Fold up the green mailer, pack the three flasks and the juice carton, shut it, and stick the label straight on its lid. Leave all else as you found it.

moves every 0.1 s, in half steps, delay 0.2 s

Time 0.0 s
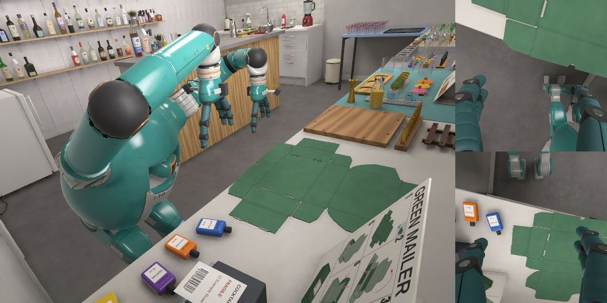C528 R484574420500600501539499592126t500425646i512574647m488574647e452534355 L520601493499600500461500408126t500575645i512426647m488426647e496556561

hold
R500494500e516516500 L500494500
R498478502e538534501 L500478500e502490500
R498464502e546534508 L500464500e506486499
R500456500e538522513 L500460500500500500500e510486499
R500460500e530514514 L500460498e512490498
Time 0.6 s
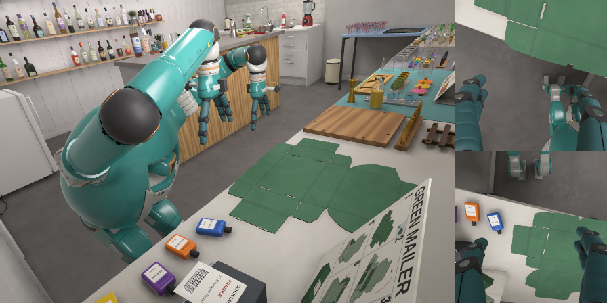C528 R483571420500600501539499592126t500425646i512574647m488574647e456537355 L520598493500600500461500408126t500575645i512426647m488426647e496555561

R500474500e520506509 L500472500e512496498
R502492500e511504505 L500490500500500502500e512510498
L500502500e508514499
Le504510499
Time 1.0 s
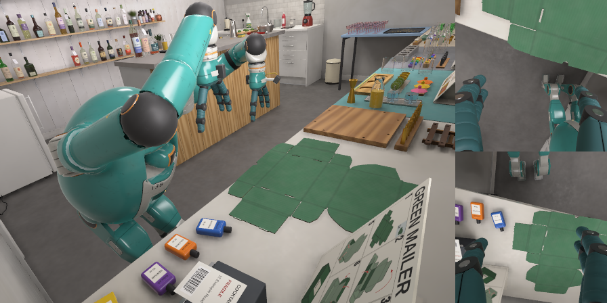C528 R483563420500600501539499592126t500425646i512574647m488574647e463540357 L520590493500600500461500408126t500575645i512426647m488426647e498553561

hold
hold
hold
hold
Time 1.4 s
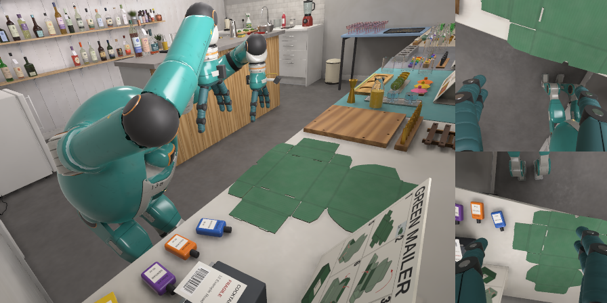C528 R484564420500600500539500592126t500425646i512574647m488574647e463541357 L520591493499600500461500408126t500575645i512426647m488426647e499555560

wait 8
B499502499
B498506498
B497510497
B496514496
B495518494
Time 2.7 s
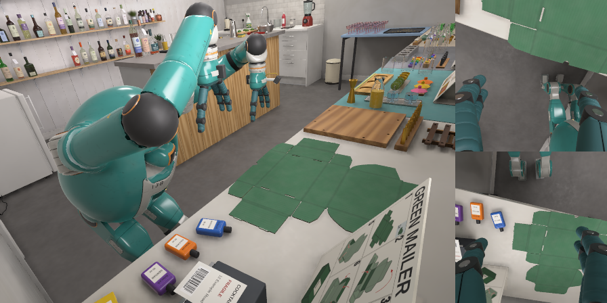C528 R484564422500600500540500592126t500425646i512574647m488574647e463541360 L521590494499600500460500408126t500575645i512426647m488426647e500555562

B494521493
B493524492
B493527492
B492530491
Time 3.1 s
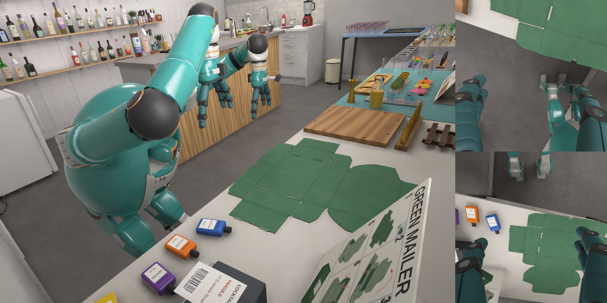C528 R484564428500600500541500591126t500425646i512574647m488574647e462541365 L522591500499600500458500409126t500575645i512426647m488426647e503555567

B491532490
B490534489
B490536488
B490537488
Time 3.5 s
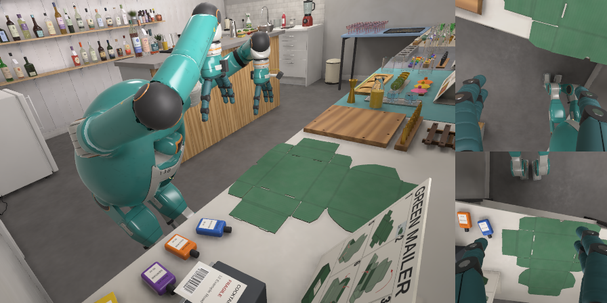C528 R485564441500600500544500590126t500425646i512574647m488574647e461541380 L526591512499600500455500411126t500575645i512426647m488426647e509555581

B490537488
B490537488
B490537488
B490537488
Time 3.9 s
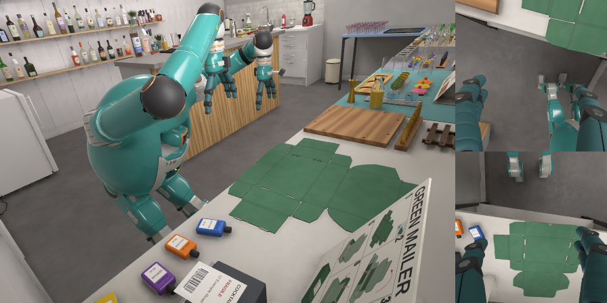C528 R487564454500600500547500588126t500425646i512574647m488574647e461541391 L530591523499600500452500412126t500575645i512426647m488426647e514555590

B490536488
B490534489
B491532490
B492530491
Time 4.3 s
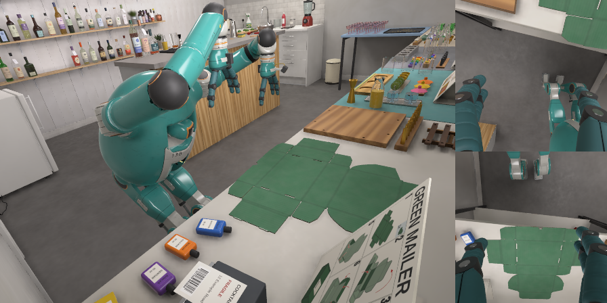C528 R489564467500600500551500586126t500425646i512574647m488574647e461541406 L535591535499600500449500414126t500575645i512426647m488426647e522555603

B492527491
B493524492
B494521493
B495517495
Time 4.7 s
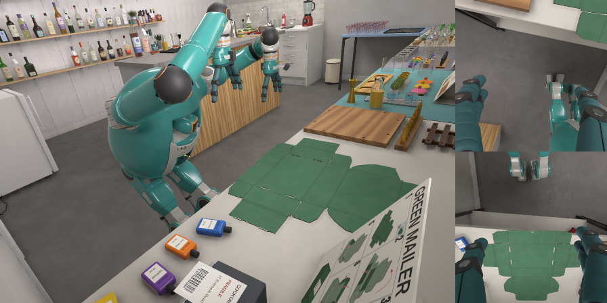C528 R491564478500600500553500585126t500425646i512574647m488574647e461541418 L539591544499600500447500415126t500575645i512426647m488426647e528555613

B496513496
B497509497
B499505498
hold
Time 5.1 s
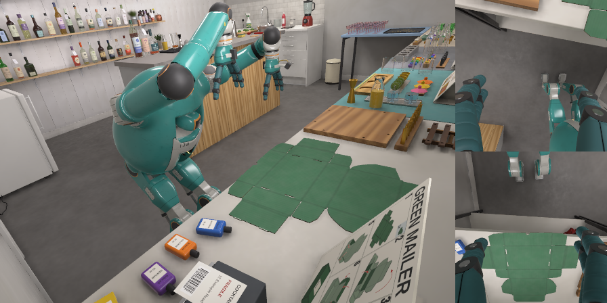C528 R493564484500600500554500584126t500425646i512574647m488574647e462541426 L541591550499600500445500416126t500575645i512426647m488426647e532555619

hold
hold
hold
hold
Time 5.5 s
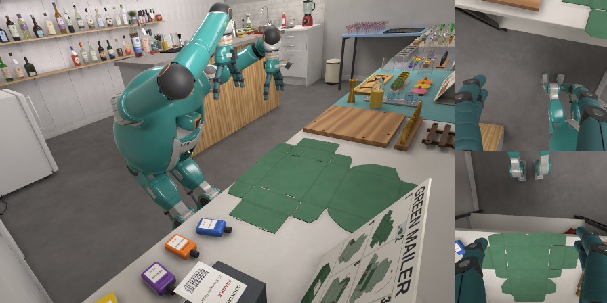C528 R493564484500600500555500584126t500425646i512574647m488574647e462541426 L541591549499600500445500416126t500575645i512426647m488426647e532555619

hold
hold
R518524455499502492500t500506500i500494500m500494500e463492465 L523510460493500497500t500494500i500506500m500506500
R537550408496502486500t500512500i500488500m500488500e426488434 L547520420487500492500t500488500i500512500m500512500
R544558387498502484500t500511500i500489500m500489500e414486434 L554524401485498492500t500489500i500512500m500512500
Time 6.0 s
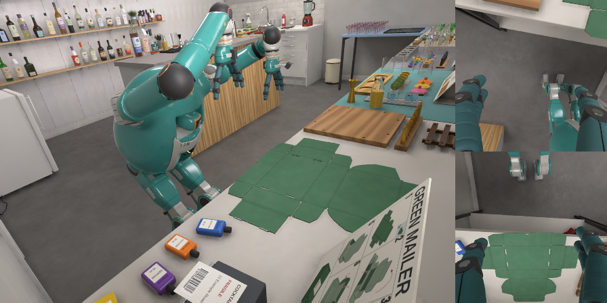C528 R493564483501600500554499584126t500425646i512573647m488573647e462541426 L542591549500600500445500416126t500575646i512426647m488426647e532555620

R543556391497504482500t500509499i500490499m500490499e427504444 L555522403484498490500t500490500i500511500m500511500
R540554397497504482500t500507500i500489500m500489500e444530449 L555522407482500490500t500493500i500511500m500511500
R542556397497502482500t500506500i500489500m500489500e455542456 L555524407482500490500t500494500i500510500m500510500
R543556395497502482500t500506500i500488500m500488500 L555524405484500490500t500495500i500504500m500504500
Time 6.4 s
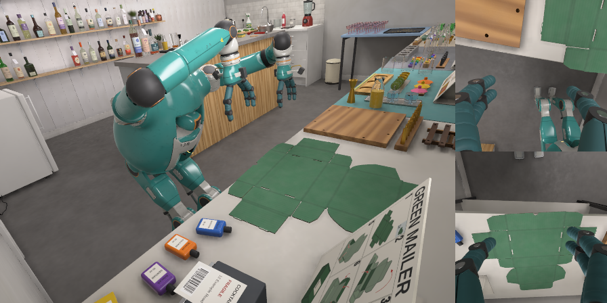C528 R503577459513599498557494582102t500439646i512559647m488559647e446539413 L554596528506599489446494416102t500561646i512441647m488441647e542563605

R541556395495504482500t500507499i500490498m500490498 L555522405484498490500t500494500i500503500m500503500
R542556397495504482500t500507500i500496500m500496500 L555522407482498490500t500499500i500504500m500504500
R542554399497502482500t500508500i500497499m500497499 L555524407482500488500i500502500m500502500
R542554397497504482500t500502500i500497500m500497500 L555524407482500488500t500500499
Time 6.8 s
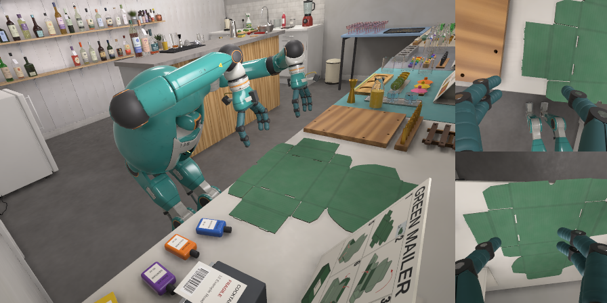C528 R513589436526597495557489581080t500447645i512545646m488545646e436549404 L567601507512597477446487417088t500554646i512448647m488448647e548570590

R541556395497504482500t500503500i500493499m500493499 L555522407482498490500t500490500i500507500m500507500
R542556397497502482500t500501500i500499500m500499500 L555522407482498490500t500497500i500499500m500499500
R542556397497502482500t500503499 L554526409484500490500
R540558401497504482500t500508500i500496500m500496500 L549530416484500490500
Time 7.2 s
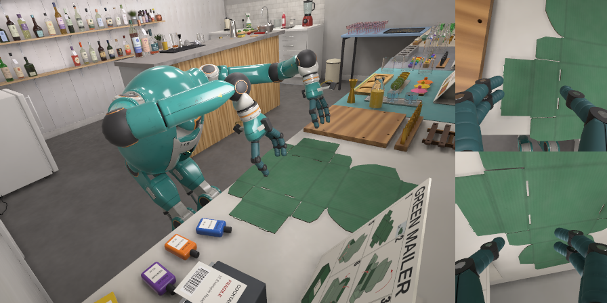C528 R523602413538592493557482580072t500452646i512541645m488541645e430558399 L579607486519592466445481419080t500550646i512453647m488453647e550576576

R536560412497504482500t500502500i500501500m500501500 L542532429487498492500
R524560444498502488500t500501499 L528542456491498495500
R511560476 L513550480493500497500
R501558496500500498500 L503554495
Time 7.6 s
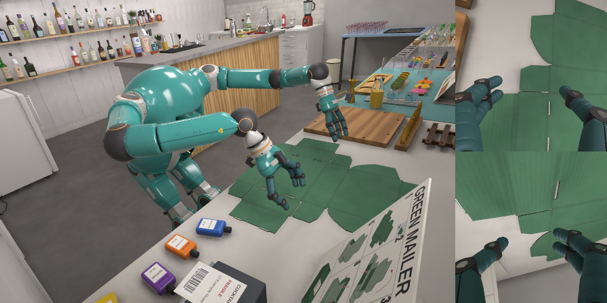C528 R531616391549587491556476579068t500456645i512541646m488541646e428570397 L590615468524587457444476421084t500551646i512450647m488450647e548581560

R495554505e492516497 L496548503
R480534517 L482530513500500500500
R462518530503502504500 L469512523502502502500
R447518538507502507500t500498501 L460504530505506505500
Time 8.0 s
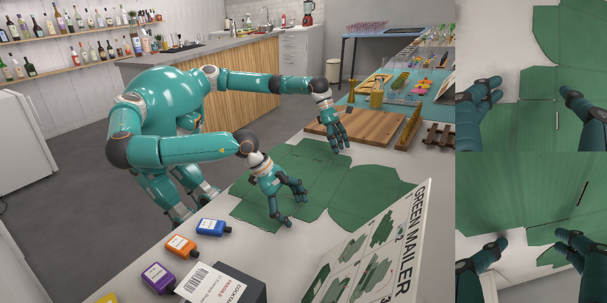C528 R531625391551586490556476579068t500457644i512542646m488542646e428573397 L589625468525586456443476421084t500551646i512450647m488450647e548586561

R438516543511504508500t500496501 L454504533505506507500
R432516546512504510500 L450504533507508509500
R432516548512504510500t500494501 L449504536508508511500
R432516548512504510500 L450504533508508511500
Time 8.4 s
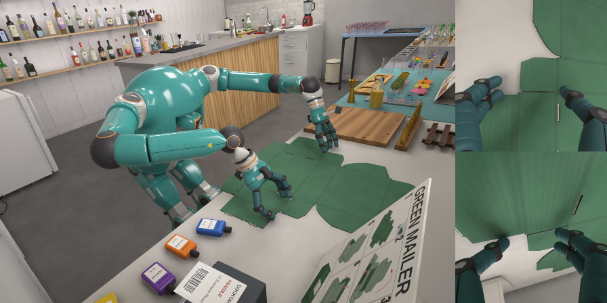C528 R518625400547588491558477578066t500460644i512542646m488542646e418570395 L578625475519589458441477423084t500551646i512450647m488450647e549587570

R436516546512504510500t500493501e463484497 L456504531505508509500
R450516533t500492501 L467504523503504506500m500498500
R471510522 L480498515
R490484512507506503500t500492501 L496474499505500503500
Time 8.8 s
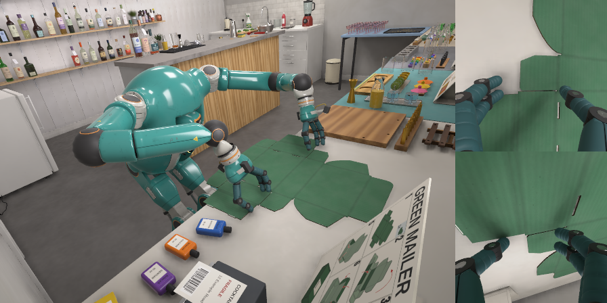C528 R507625408542591494561477576066t500459644i512542646m488542646e411568394 L570625481513591460438476425084t500551646i512450647m488450647e549587575

R503458510508512501500t500492501 L507448477509500505500
R504458540512530496500t500499500 L494462444523504509500m500500499
R491482576514546496500t500504500 L474496419540506512500m500501500
R487498579512546496500 L470510419542504512500
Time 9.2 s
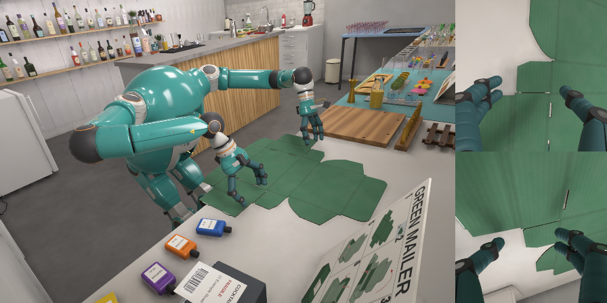C528 R505620411541591494566475570074t500451645i512542646m488542646e409565394 L569618479510593465439479424085t500552646i512450647m488449647e549583572

R489502564512538496500 L473514435534504509500
R490504560510534497500 L476516445529504508500
R489506564510536497500 L479514453525502506500
R485508581514546496500e556508510 L488508471515500504500
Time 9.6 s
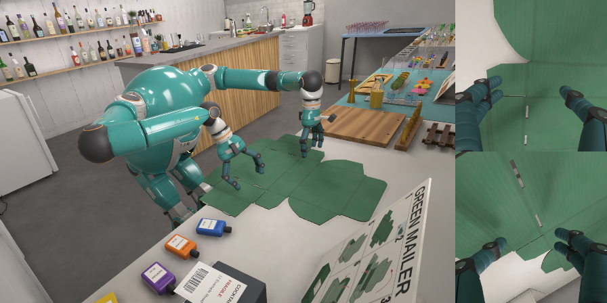C528 R502619429541591488585467541070t500455645i512542646m488542646e417566395 L562621462499600496437496423085t500552646i512450647m488450647e540575534

R482508598516556496500e579512519
R481510608516562496500e599520530
R481512610518564495500e609514543
R481512606518562495500e611510555
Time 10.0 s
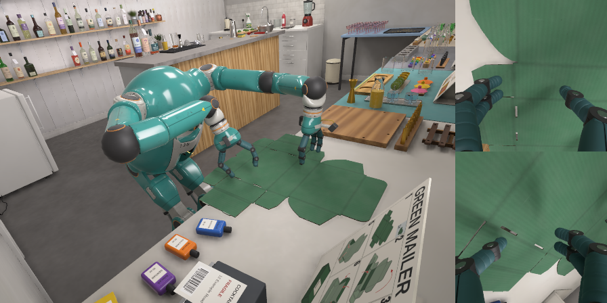C528 R499621446538591483592462507070t500455645i512542646m488542646e427568397 L560622458497600503437500423085t500552646i512450647m488450647e535573525

R479512606518562495500e613514571
R479512608518564495500t500501500e608494579
R481510596516558496500t500500499e591470582
R490506554510534497500e547474548
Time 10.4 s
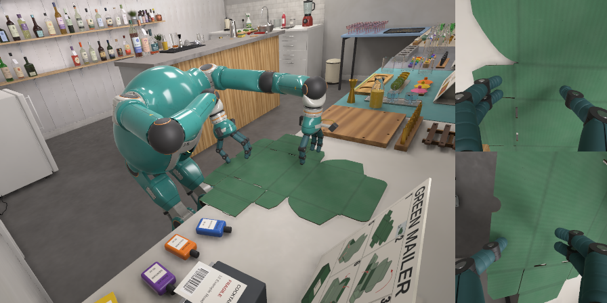C528 R494624470532592478583461460069t500456645i512542646m488542646e452571409 L560622458497600503437500423085t500552646i512450647m488450647e535573526

R496502517
R500500500
hold
L500500502
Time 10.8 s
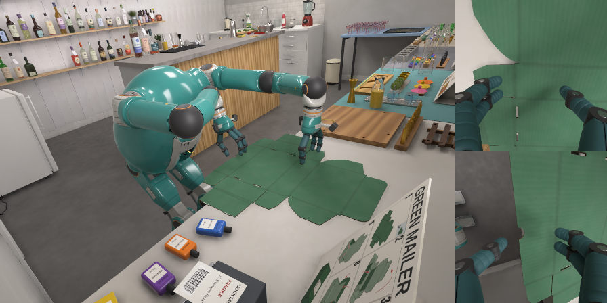C528 R492625480529593476572462441069t500456644i512542646m488542646e464567421 L560622458497600502437500423085t500552646i512450647m488450647e535573526

R501500504 L503500510 B501500497
R501500510500498500500 L505500518500498500500 B502500493
R504500516500494500500 L508500525500494500500 B503500488
R505500520500494500500 L509500535500492500500 B504501484
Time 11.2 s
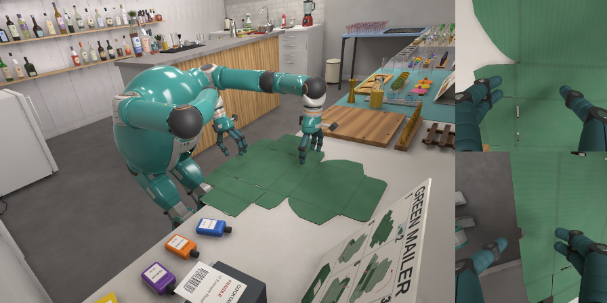C528 R492625480529593476571462441069t500456644i512542646m488542646e464567420 L560622459497600502436500423085t500552646i512450647m488450647e537574527

R505500523500494500500 L510500541500494500500 B505501482
R506500525500492500500 L512500543500494500500 B506501481
R505502523500492500500 L510500539500492500500 B506501482
R505502520500492500500 L509500535500492500500 B505501483
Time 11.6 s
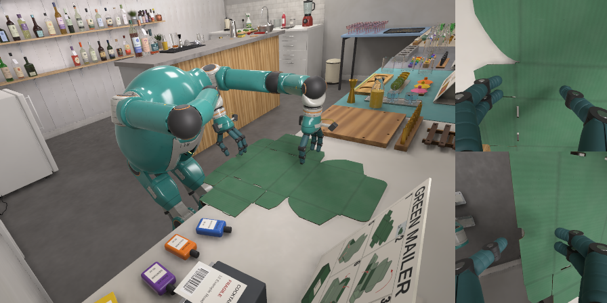C528 R493625480529593476571462441069t500456644i512542646m488542646e463567421 L560622459498600502436500423085t500552646i512450647m488450647e542575528

R503500518500494500500 L509500531 B504500486
R502498514500496500500 L505500523500496502500 B503500490
R501500508 L502500512 B501500494
R500500502 L501500504
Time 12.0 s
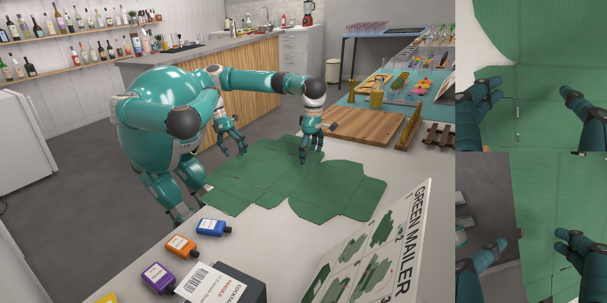C528 R493625480529593476572462441069t500456644i512542646m488542646e462568421 L560622458498600502436500423085t500552646i512450647m488450647e548576529

hold
hold
hold
hold
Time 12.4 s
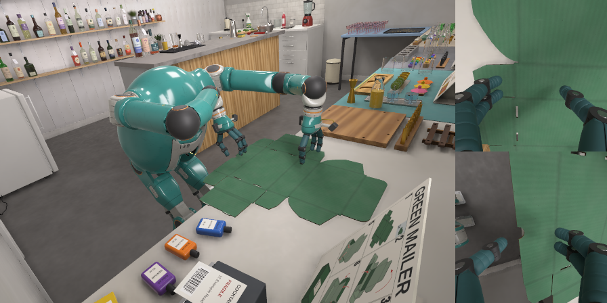C528 R492625480529593476572462441069t500456644i512542646m488542646e462568421 L560622458497600502437500423085t500552646i512450647m488450647e549577529

Le503482504
Le505460503
Le503452506
L498500500e501452506
Le499452504
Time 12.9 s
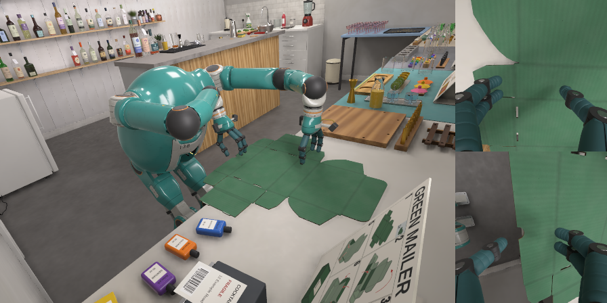C528 R493625480529593476571462441069t500456644i512542646m488542646e462567421 L560622458497600502437500423085t500552646i512450647m488450647e550570530

Le496452499
Le493454497
Re500498502 L500500500e489456495
Le487456492
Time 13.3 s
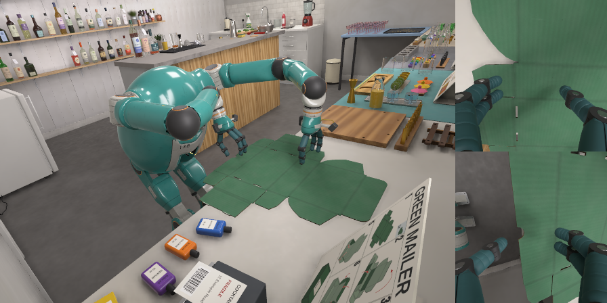C528 R493625480529593476572462441069t500456644i512542646m488542646e462568421 L560622458497600502437500423085t500552646i512450647m488450647e549559530

Re500500502 L500502500e484456490
Le478442487
L500498500500500500500e478450485
Le482466486
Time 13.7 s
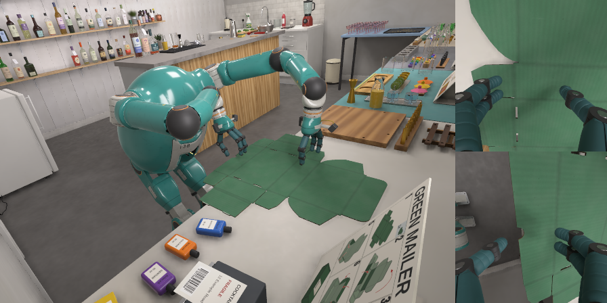C528 R493625480529593476572462441069t500456644i512542646m488542646e462567421 L560622458497600502437499423085t500552646i512450647m488450647e547553529

L500500502e478462485
L500502502502500500500e475466481
Le473468480
Le473470480
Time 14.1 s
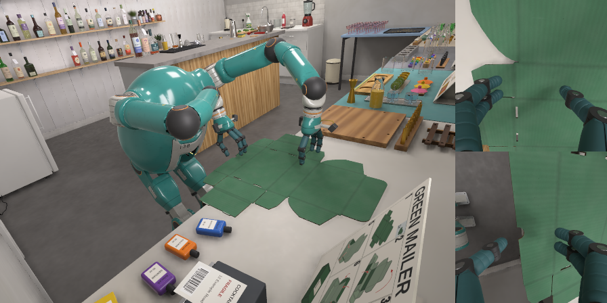C528 R493625480529593476572462441069t500456644i512542646m488542646e462567421 L560622459497600502437499423085t500552646i512450647m488450647e542543526

Le471472480
L500500500e469474478
L500502502e466476475
Le471480478
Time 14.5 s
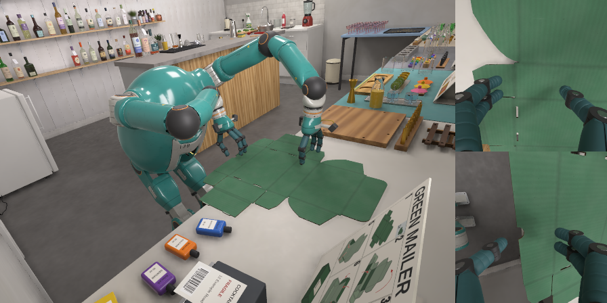C528 R493625480529593476572462441069t500456644i512542646m488542646e462567421 L560622458497600502436500423085t500552646i512450647m488450647e536536521

hold
hold
hold
hold
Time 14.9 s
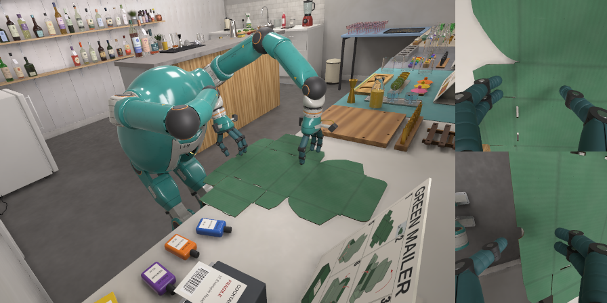C528 R493625480529593476572462441069t500456644i512542646m488542646e462567421 L560622458497600502436500423085t500552646i512450647m488450647e530533517

R500524500495500493500t500502498i500498497m500498497 L502518502
R502548500490500487500t500507492i500490485m500490485e514514516 L507536503e516524502
R509550491490500489500t500511487i500489486m500489486e510498513 L506538501e519528505
R520536483t500510494i500501501m500501501e500496500 L504526501e512518502
R527518476498500498500t500507498i500499503m500499503 L500516500e507510503
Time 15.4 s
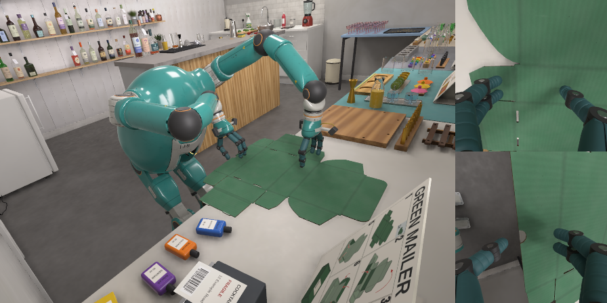C528 R493630479533590472569457443061t500459641i512537641m488537641e464569422 L561626459497600502436500423085t500552646i512450647m488450647e532535517

R531504473t500497500i500498496m500498496 L500516500500500500500
R525480478i500498494m500498494
R514450488t500492505i500500496m500500496
R514408488t500505498i500499500m500499500 Li500501501
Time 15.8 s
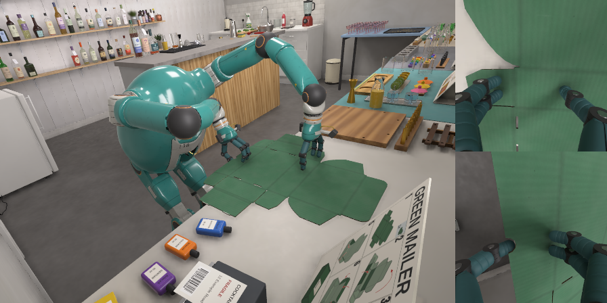C528 R498634475536588469568452444045t500468634i512531635m488531635e463568422 L561628459499600502437501423085t500551646i512449646m488449647e533537518

R522380483t500514493i500494499m500494499e474420490 Le504508501
R534374471500500500500t500516491i500493499m500493499e468420488 Li500502501
R549380461t500500496i500501499m500501499e466432489 Lt500501499
R562392451t500494500m500504500
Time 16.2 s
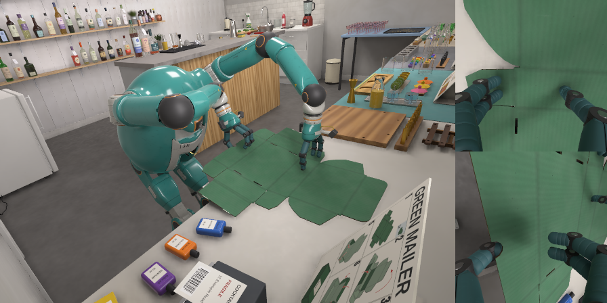C528 R501615472536588470568453444044t500468633i512529632m488529631e459556419 L561628459499600502437501423085t500551646i512449646m488449647e533537518

R571402443t500493500 L500516502
R578418436t500497499 Lt500501500
R583434431i500501500
R583450431
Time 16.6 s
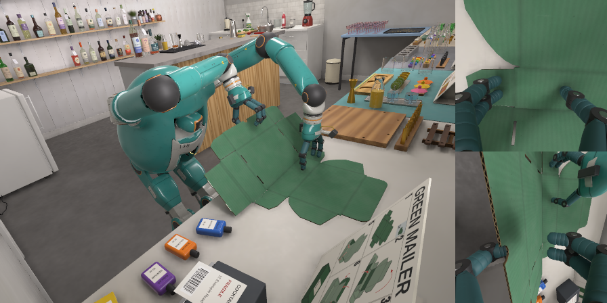C528 R514591462536589471568454444045t500467630i512529631m488529631e453544417 L561628459499600503437501423085t500552645i512449647m488449646e533537518

R572466441t500502499
R518494485e501494504 Lt500501501i500502501
R460520534t500503499e489494494
R433538554
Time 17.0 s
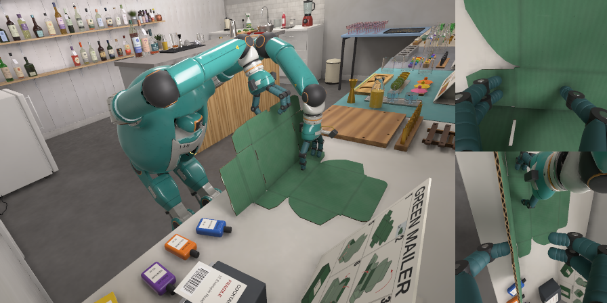C528 R530579449536589471569454444048t500465629i512530631m488530631e454543419 L561628459499600503437501422085t500552645i512449646m488450646e533537518

R431548556t500503500
R433560556 L500516502501500504500
R435572554t500502500 L498508502
R440580549e517524504 L494476501498502502500i500502501e509490517
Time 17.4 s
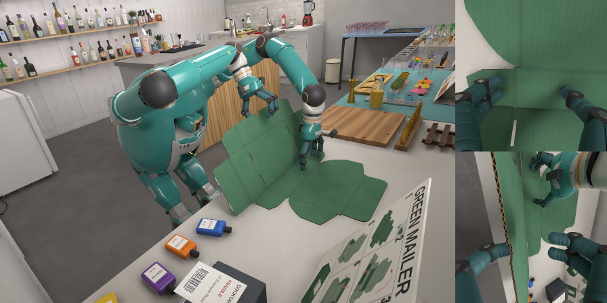C528 R519586458537588470568453444045t500468629i512530631m488530631e452543417 L561628459499600502437501422085t500552646i512449647m488450647e533537518

R446580546502500502500t500501501e519526507 L488440500498502498500e511474535
R442562547505500507500t500500501 L469432498490504489500t500499500i500500499e505454546
R438534543512500514500 L447452499485506482500i500499499e496446545
R435480509525498519500t500499500 L435470497485508478500e491452538
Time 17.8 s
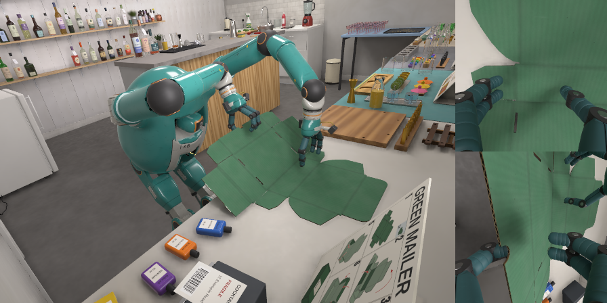C528 R504604470536589471569454444043t500469629i512530631m488530631e456550419 L559620459501600501436501423085t500553646i512451647m488450647e535531524

R435438467537498521500 L431480496483510478500e488458530
R443424427545498516500 L429486496483510478500e485464522
R458428403545498506500e344530411 L429488498483508478500e484470514
R479456382541498490500e332552427 L433494498487506482500e488484504
